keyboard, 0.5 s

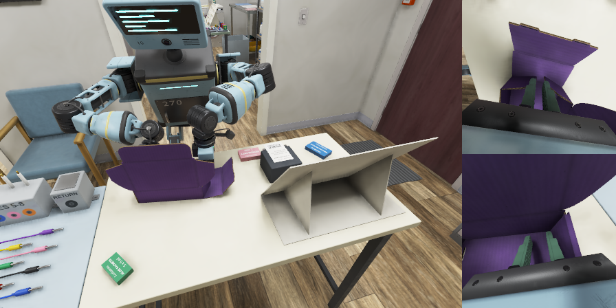R -285 587 542, 3 69 -73, -99 -10 -14, 29. L -92 551 598, 1 100 0, 8 0 -100, 14. Base. Camera 618, -2 62 78, 100 2 0

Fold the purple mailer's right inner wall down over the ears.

L> f3 s1
